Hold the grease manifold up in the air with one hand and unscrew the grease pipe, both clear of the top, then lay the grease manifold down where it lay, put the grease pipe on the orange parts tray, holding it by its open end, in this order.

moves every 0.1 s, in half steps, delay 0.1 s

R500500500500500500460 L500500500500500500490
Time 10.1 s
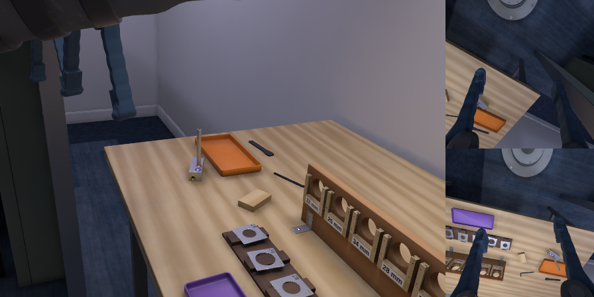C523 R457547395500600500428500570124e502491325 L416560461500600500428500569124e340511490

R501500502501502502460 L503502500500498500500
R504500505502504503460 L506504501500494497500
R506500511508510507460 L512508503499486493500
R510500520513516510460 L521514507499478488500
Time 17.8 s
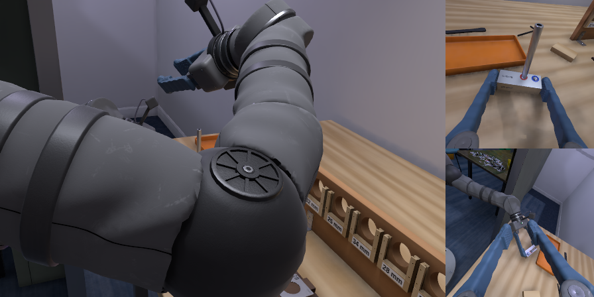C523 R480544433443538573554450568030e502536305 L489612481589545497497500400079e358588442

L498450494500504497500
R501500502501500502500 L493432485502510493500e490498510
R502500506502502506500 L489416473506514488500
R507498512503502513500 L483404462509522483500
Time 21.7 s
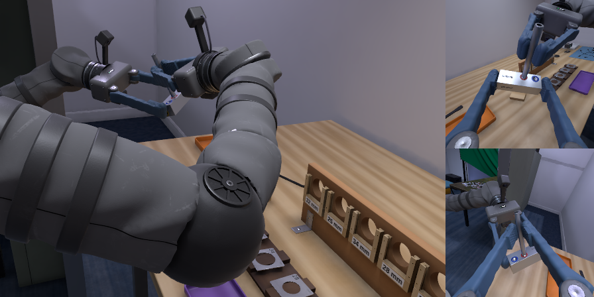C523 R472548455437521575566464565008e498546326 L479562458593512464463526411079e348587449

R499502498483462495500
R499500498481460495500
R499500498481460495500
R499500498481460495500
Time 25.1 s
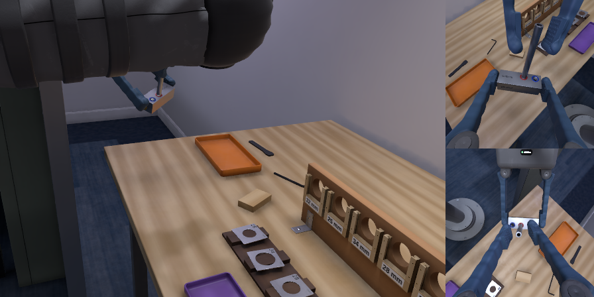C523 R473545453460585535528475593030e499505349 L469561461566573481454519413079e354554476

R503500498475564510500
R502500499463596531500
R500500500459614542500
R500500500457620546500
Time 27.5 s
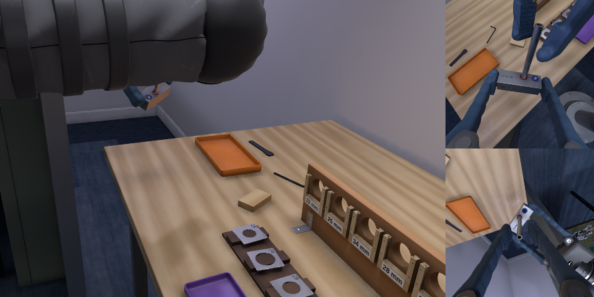C523 R474544453469588535406475479030e498512351 L467561462559579484453518413079e356550478

hold
hold
hold
R501500502500500500491
R502498503500500500470
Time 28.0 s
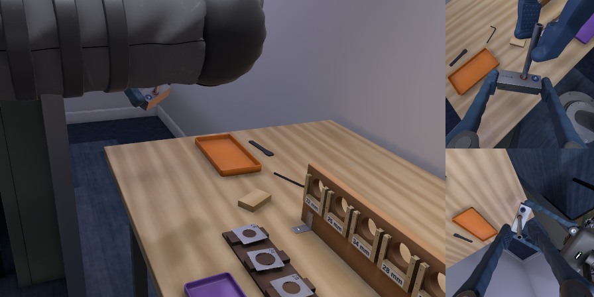C523 R474544453469588535405471487030e498513351 L467561462559579484453518413079e356550478

hold
hold
hold
R500500500503494498500
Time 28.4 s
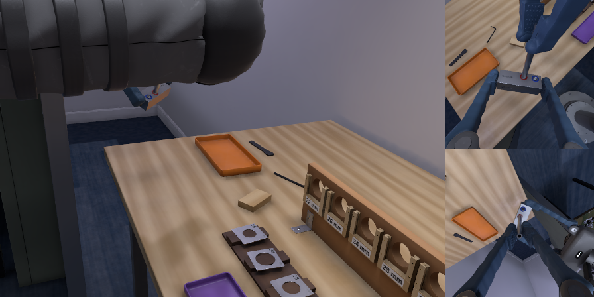C523 R474544453469588535405471487008e498513352 L467561462559579485454518413079e356550478

R500500500515460486500
R500500500528424471500
R500498500538394458500
R500498500543382454500
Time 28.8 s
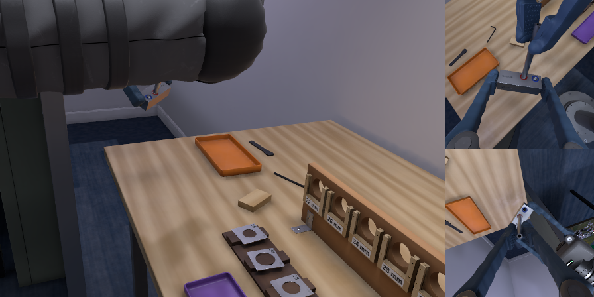C523 R474544453468588535413487453008e498511351 L467561462559579484454518413079e356550478

R500498500543380451500
R502498499543378451500
R502498499545378450500
R502498499545378450500 L499500498500502500500
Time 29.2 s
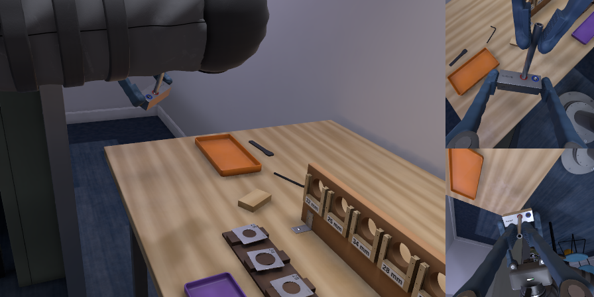C523 R474544453468588535465523409008e499509350 L467561462559579484454518413079e356550478

R503498500545378450500
R501498502543378451500
R503498500543378451500
R503498500543378451500
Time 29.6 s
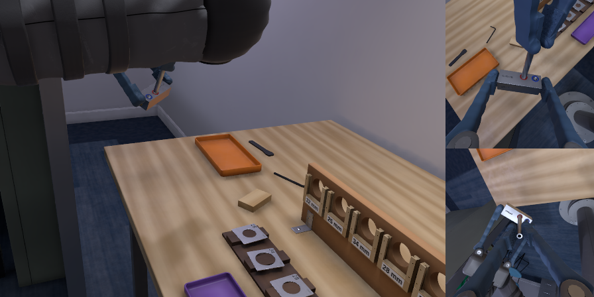C523 R474544453468588535538546420008e499506350 L467561462559579484454517413079e356550478

R503498500545376450500 L499500498
R503498500545376450500
R503498500545378450500
R502498499543378451500
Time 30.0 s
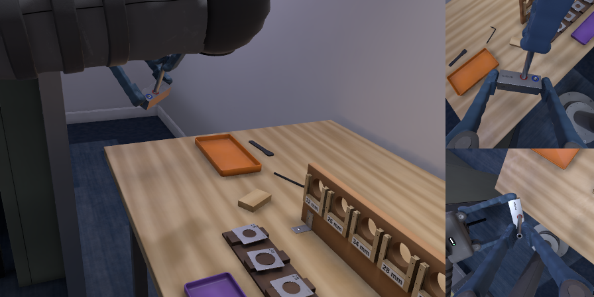C523 R474544453468588535589540479008e499505349 L467561462559579484454517413079e356550478

R503498500543378451500
R501498502545378450500
R501498502546378451500
R500496500546378451500
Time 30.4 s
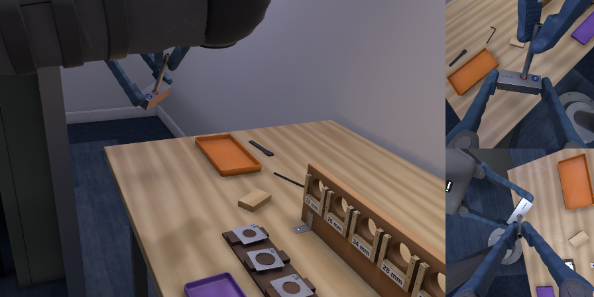C523 R474544453468588535586511550008e499503349 L467561462560579484453517413079e356550478

R500496500543376451500
R500496500543376451500
R501498502543376451500
R502496499543378451500
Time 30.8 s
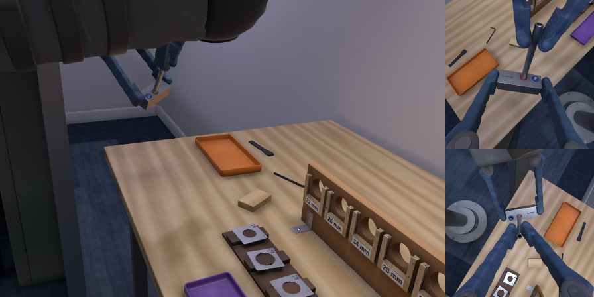C523 R474544453468588535531475592008e499502349 L467561462560579483453517413079e356550478

R502496499545378450500 Le505504496
R502496499545378450500
R502498499543378451500
R503498500541384455500
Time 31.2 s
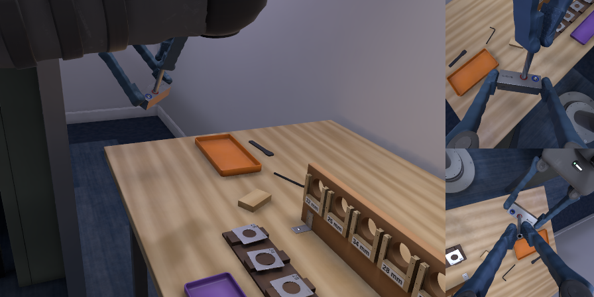C523 R474544453469588535458454578008e499501348 L467561461560579483453517413079e356551477

R503496500530416467500
R502496499
R502496499507482492500
hold
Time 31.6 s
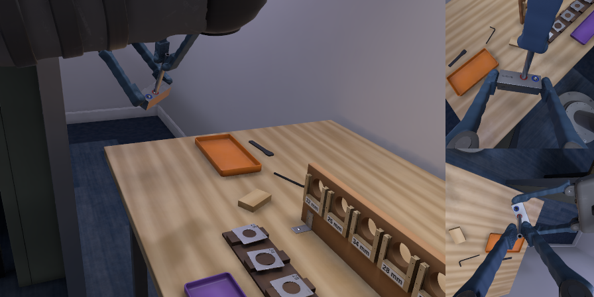C523 R474544453468588535427454550008e499500348 L467561461559579483453517413079e356551477

hold
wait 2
R502496499500500500513
hold
hold
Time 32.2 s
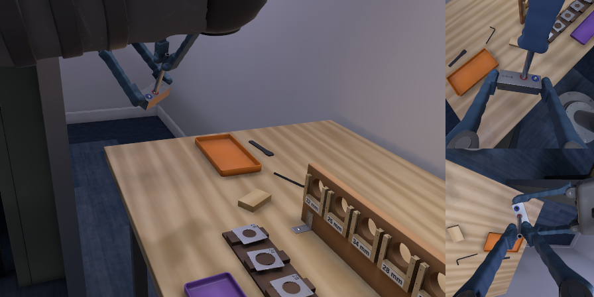C523 R474544453468588535426454549008e499500348 L467561461559579484453517413079e356551477

hold
hold
hold
R498502501492522509500
R498502501477560523500
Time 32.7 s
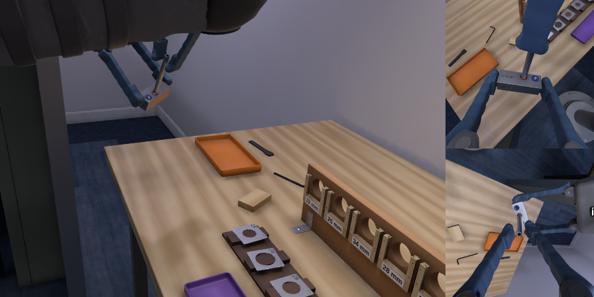C523 R474543453468588535427453550021e499500348 L467561462559579484453518414079e356551478

R500502500466594537500
R500500500459612545500
R500500500459620548500
R500502500457622549500
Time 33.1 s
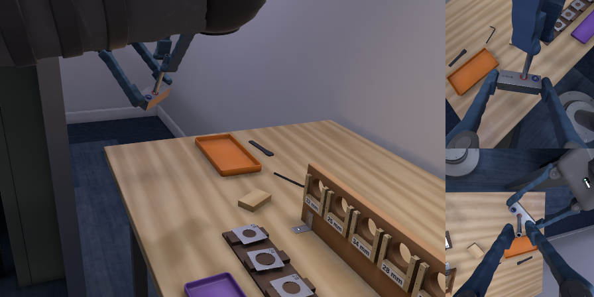C523 R474543453468588535471456585021e498501348 L467561462559579484453518414079e356551478

R500502500457622549500
R500502500456622547500
R500500500456622547500
R498500501457624549500
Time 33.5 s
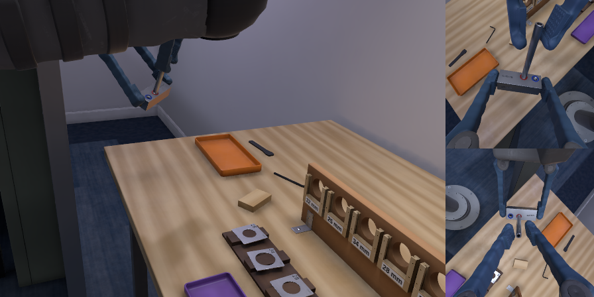C523 R474544453468588535544481588021e499501349 L467561462559579484453518414079e356551478

R500500500457624549500
R500500500457624549500
R500500500457622549500
R500500500457622549500
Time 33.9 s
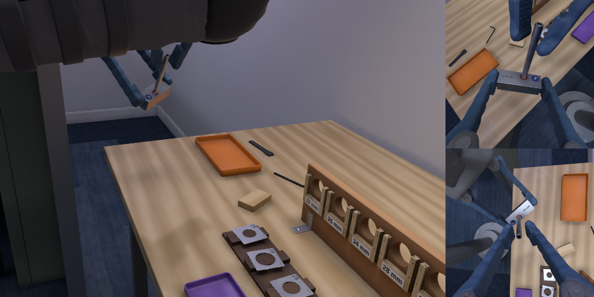C523 R474543453469588535591518537021e499503349 L467561462559579484453518414079e356551478

R500502500457622549500e501516504
R500500500455622550500
R497502500455624550500
R500500500456624547500
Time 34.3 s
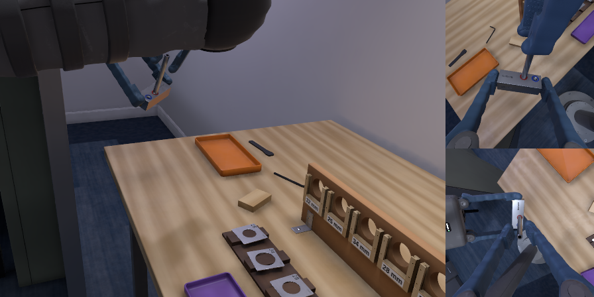C523 R474544453468588535583544465021e499505349 L467561462559579484453518413079e356551478

R499500498456622547500
R500502500456622547500
R498502501455622550500
R498500501457624549500
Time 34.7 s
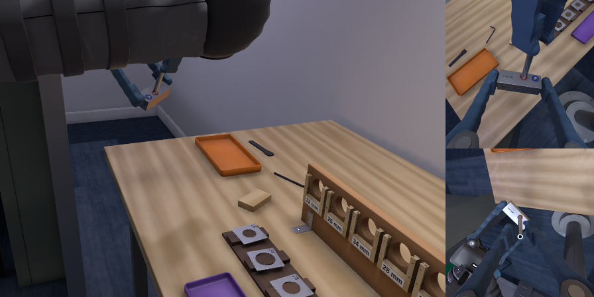C523 R474544453469588535525543413021e499507350 L467561462559579484453518414079e356551478

R500500500457624549500
R500500500457622549500
R500500500455622550500
R500502500455622550500
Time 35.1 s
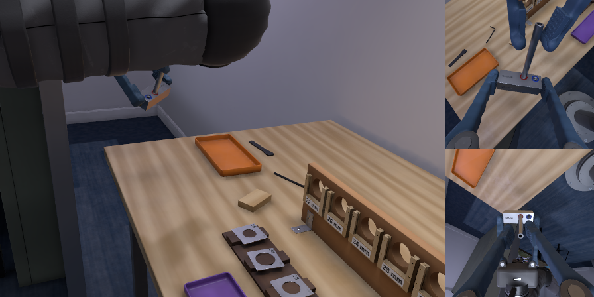C523 R474544453468588535452517414021e499509350 L467561462559579484453518414079e356551478

R498500501457622549500
R500500500456622547500
R500500500462602540500
R500500500477564526500
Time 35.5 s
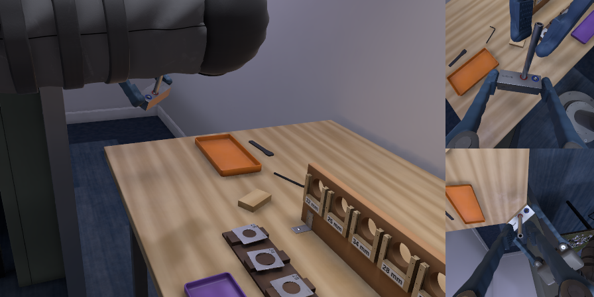C523 R474544453469588535408481466021e498511351 L467561462559579484453518414079e356551478

R500500500490530513500
hold
R500500500498502501479
hold
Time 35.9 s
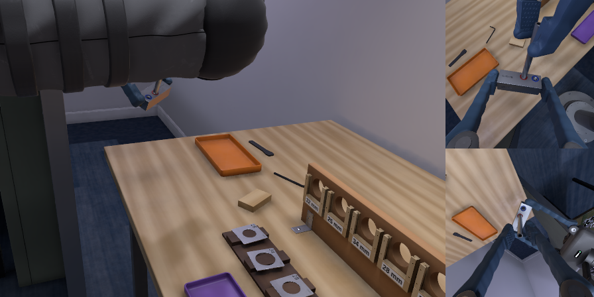C523 R474544453468588535405471487021e498511351 L467561462559579484453518414079e356551478

hold
hold
hold
hold
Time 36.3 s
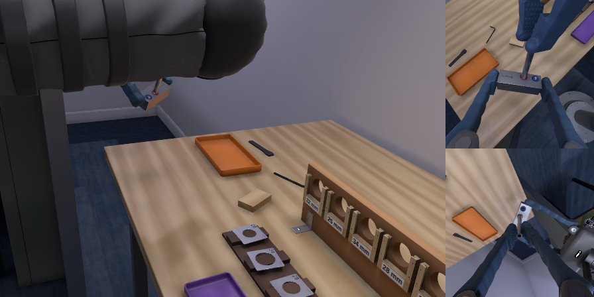C523 R474544453468588535405471487008e498511351 L467561462559579484453518413079e356551477

R500500500508480491500
R500500500521442476500
R500500500534408463500
R500498500541388455500
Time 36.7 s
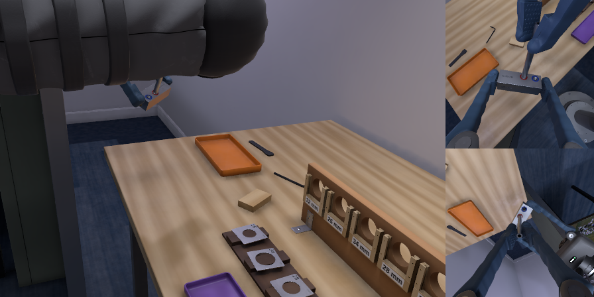C523 R474544453468588535410483461008e498510351 L467561462559579484453518413079e356551477

R502498499541380452500
R502498499543378451500
R502498499543378451500
R503498500545378450500
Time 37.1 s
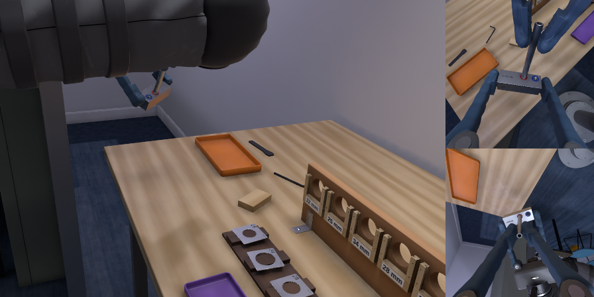C523 R474544453468588535456519412008e499508350 L467561462559579484453517413079e356551477

R503498500545378450500
R503498500545378450500
R503498500543378451500
R503498500543378451500
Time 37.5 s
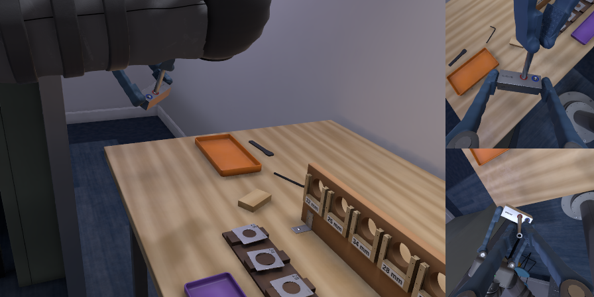C523 R474544453468588535529544415008e499506349 L467561462559579484454517413079e356551477

R503498500543378451500
R503498500545378450500
R503498500545376450500
R501496502545376450500
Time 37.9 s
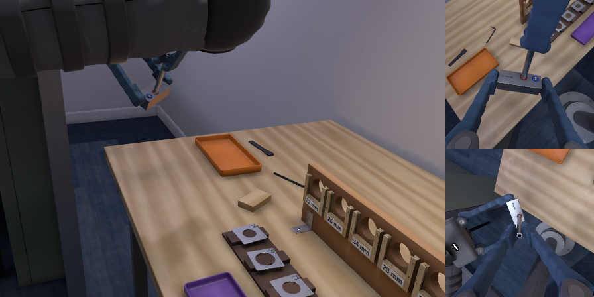C523 R474544453468588535585543469008e499504349 L467561462560579484454517413079e356551477

R501496502545378450500
R501498502543378451500
R502498499544378453500
R503496500544376453500
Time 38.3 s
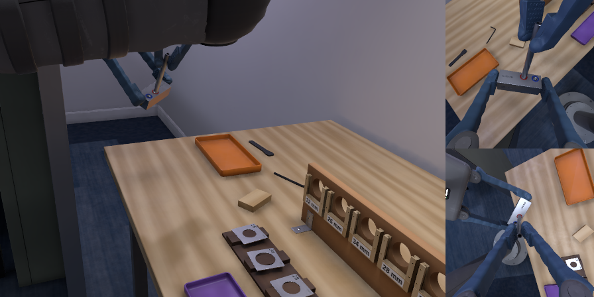C523 R474544453468588535590516542008e499502349 L467561462560579484454517413079e356551477

R500496500546376451500
R500496500545378450500
R500496500545378450500
R500496500543378451500
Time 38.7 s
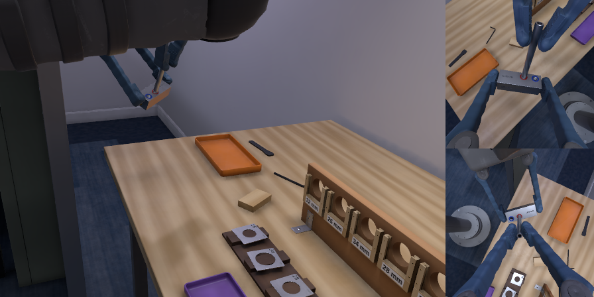C523 R474544453469588535540479589008e499501348 L467561462560578484453517413079e356551477

R501496502543378451500
R503496500543378451500
R502496499545376450500
R502496499545376450500
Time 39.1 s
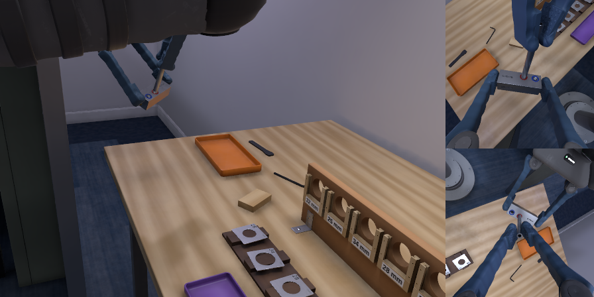C523 R474543453468588535466455583008e498500348 L467561461560579484453517413079e356551477

R502496499536398459500
R502496499523436474500
hold
hold
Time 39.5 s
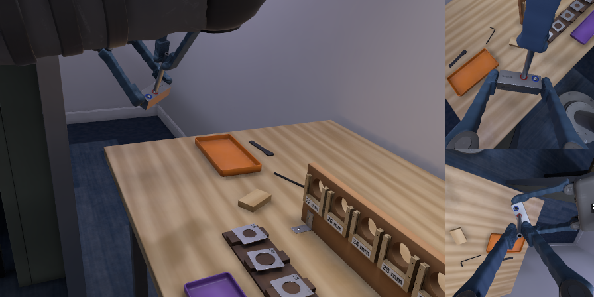C523 R474543453468588535427454551008e499500348 L467561461560579484453518413079e356551477

hold
hold
R502498499500500500513
hold
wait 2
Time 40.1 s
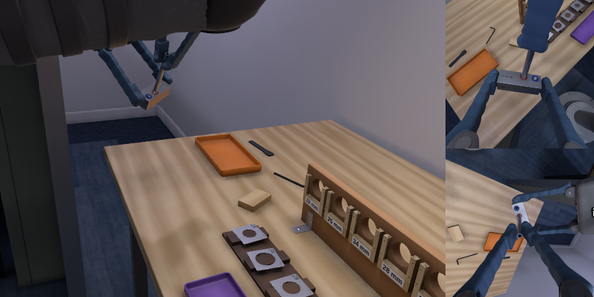C523 R474543453468588535426454549008e499500348 L467561461559579484453518413079e356551477

hold
hold
R500500500497508502500
R500500500485540517500
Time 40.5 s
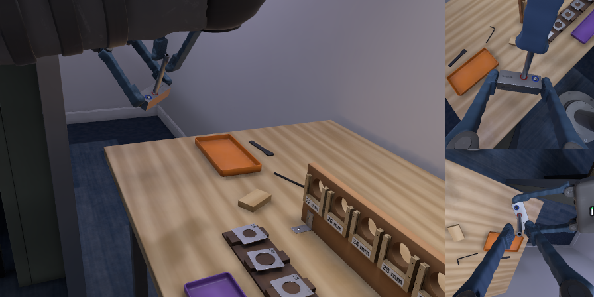C523 R474543453468588535427454550021e499500348 L467561462559579484453518414079e356551477

R500500500472576529500
R500502500462604542500
R498502501457618546500
R498502501457622549500
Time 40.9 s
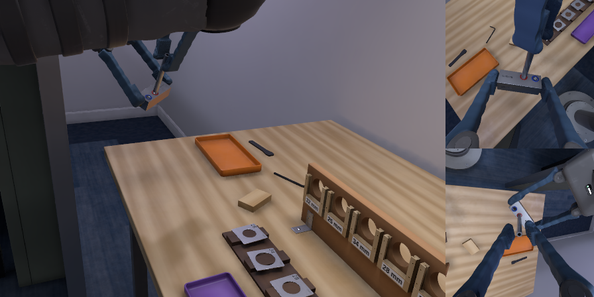C523 R475543453468588535463454581021e498500348 L467561462559579484453518413079e356551478

R500500500457622549500
R500500500457622549500
R500500500457622549500
R500502500457624549500
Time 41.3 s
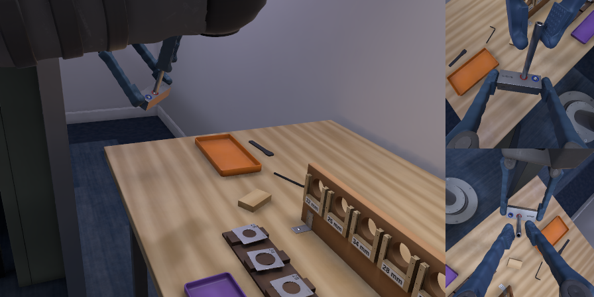C523 R474543453468588535536477590021e499501348 L467561462559579484453518414079e356551478

R499502498456624547500e501514502
R500502500456624547500
R498500501457622549500
R500500500457622549500
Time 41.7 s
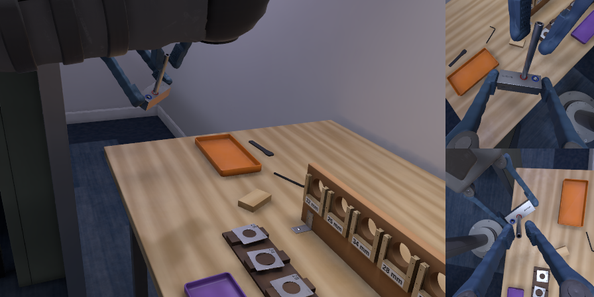C523 R474543453469588535588513545021e499503349 L467561462559579484453518414079e356551478

R500500500457622549500
R500500500455622550500
R500500500457624549500
R500500500457624549500
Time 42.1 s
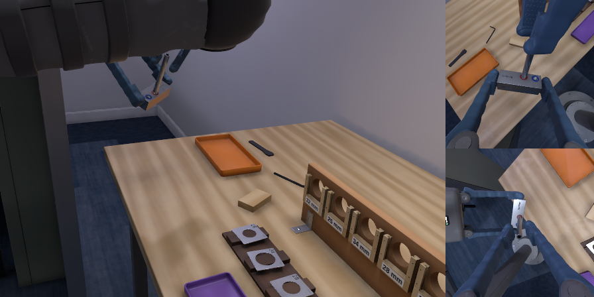C523 R474543453468588535587542474021e499504349 L467561462559579484453518414079e356551478

R500500500457624549500
R500502500455622550500
R500502500455622550500
R498500501454622549500
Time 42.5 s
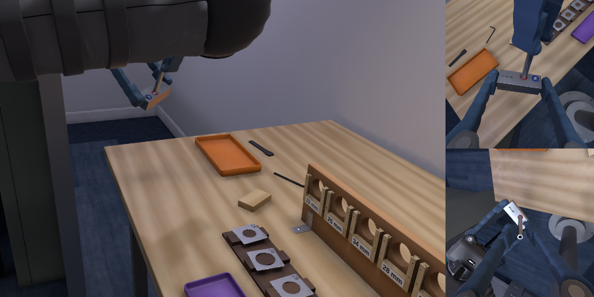C523 R474544453468588535533545417021e499506349 L467561462559579484453518414079e356551478

R498500501456622547500
R498500501456622547500
R500502500457622549500
R500500500457624549500
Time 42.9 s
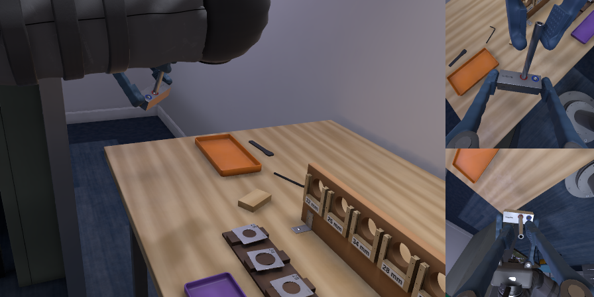C523 R474544453469588535460521411021e499508350 L467561462559579484453518414079e356551478

R500502500457624549500
R497500500455622550500
R497500500459616548500
R500500500470584533500
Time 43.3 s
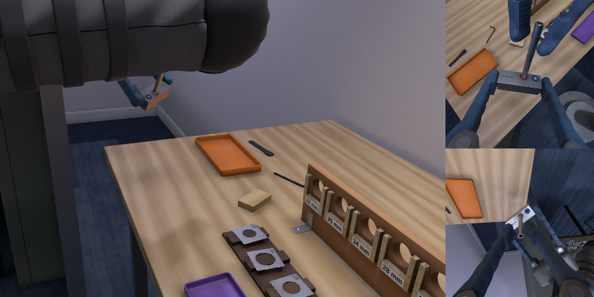C523 R474544453468588535410485458021e498510350 L467561462559579484453518414079e356551478

R500500500484546518500
hold
R500500500497504502479
hold
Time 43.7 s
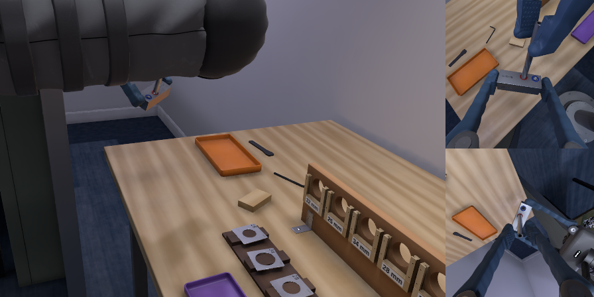C523 R474544453469588535405471487021e498511351 L467561462559579484453518413079e356551478

R500500500500500500500
hold
hold
hold
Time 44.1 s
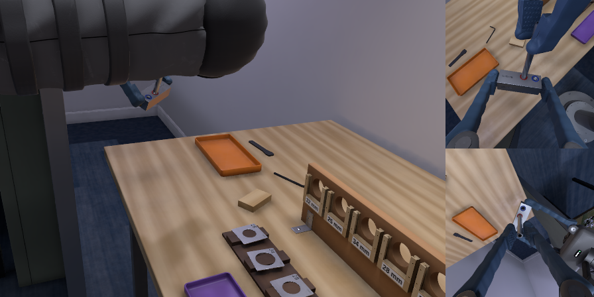C523 R474544453468588535405471487008e498511351 L467561462559579484453518413079e356551478

R500500500503494498500
R500500500513462485500
R500500500527424469500
R502498499538394458500
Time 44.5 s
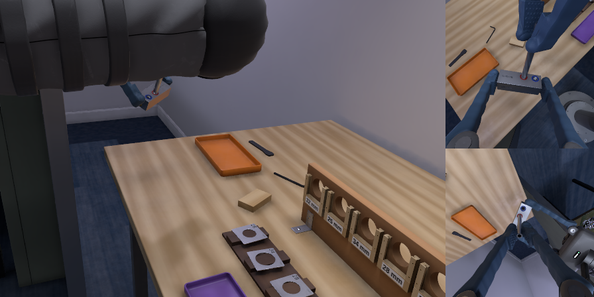C523 R474544453468588535406476475008e498510351 L467561462559579484453518413079e356551477

R502500499541382452500
R502498499543380451500
R502498499543378451500
R503498500545378450500
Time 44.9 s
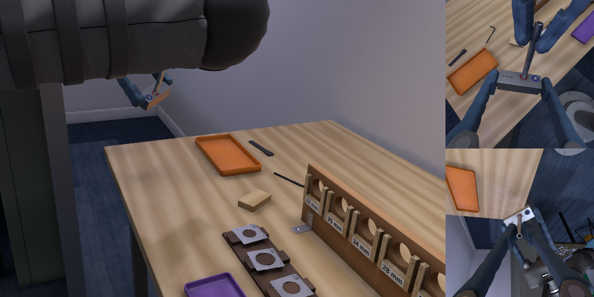C523 R474544453468588535440510420008e499508350 L467561462559579484453517413079e356551477

R503498500545378450500
R503498500545378450500
R503498500545378450500
R503498500543378451500
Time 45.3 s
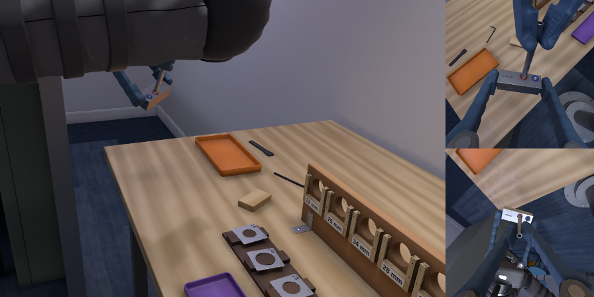C523 R474544453468588535511540409008e499506349 L467561462559579484454517413079e356551477

R503498500543378451500
R503498500543378451500
R503498500545378450500
R503498500545376450500
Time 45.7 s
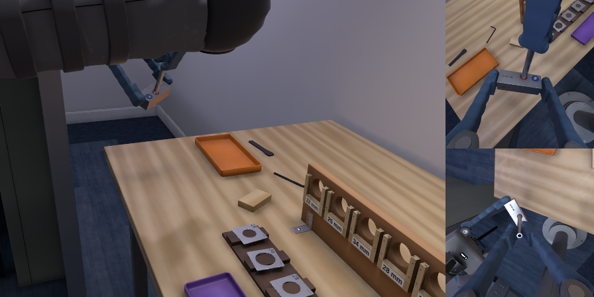C523 R474544453468588535575546452008e499504349 L467561462559579484454517413079e356551477

R503498500545376450500
R503498500545378450500
R501496502544378453500
R501496502544378453500
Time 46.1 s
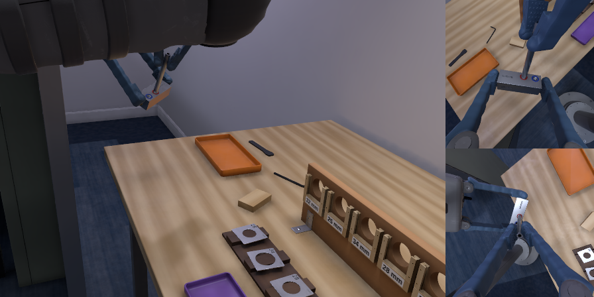C523 R474544453468588535594524525008e499502348 L467561462560579484454517413079e356551477

R501496502545378450500
R500496500545376450500
R500496500545376450500
R500496500543376451500
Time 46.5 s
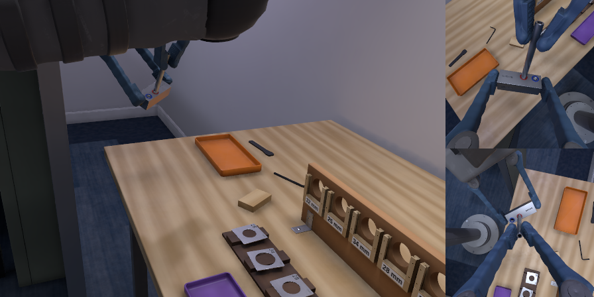C523 R474543453468588535556488582008e499501348 L467561462560579484453517413079e356551477

R500496500544378453500
R502496499544378453500
R502496499544378453500
R502496499545378450500
